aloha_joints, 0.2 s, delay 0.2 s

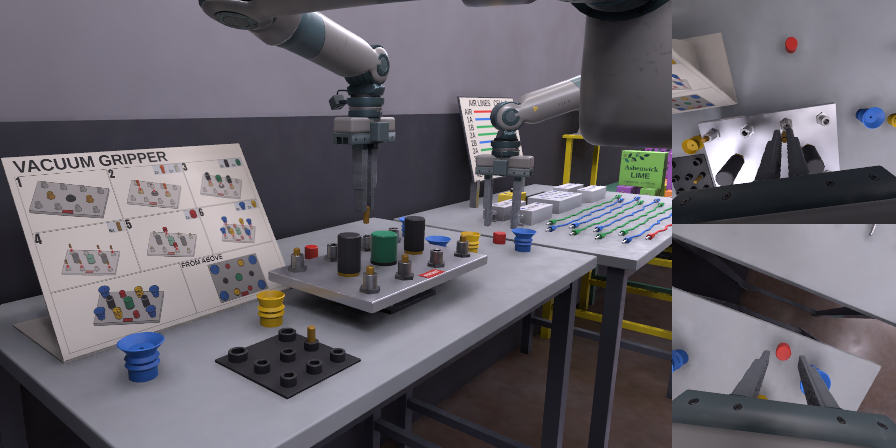R joints 69 73 -92 108 -104 70 -65, 490 -473 55, 0 0 -100, -98 -21 0, 52. L joints 91 14 -105 100 89 -76 86, 551 -12 151, -1 1 -100, 0 -100 -1, 10. Torso joints 820. Base. Camera -118 797 340, 66 -72 -21, -74 -68 0
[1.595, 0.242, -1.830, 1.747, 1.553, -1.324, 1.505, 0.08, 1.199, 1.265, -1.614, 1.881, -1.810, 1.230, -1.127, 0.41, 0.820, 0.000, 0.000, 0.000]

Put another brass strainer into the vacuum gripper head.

[1.564, 0.226, -1.843, 1.718, 1.520, -1.304, 1.502, 0.00, 1.198, 1.265, -1.614, 1.880, -1.810, 1.229, -1.128, 0.41, 0.821, 0.000, 0.000, 0.000]
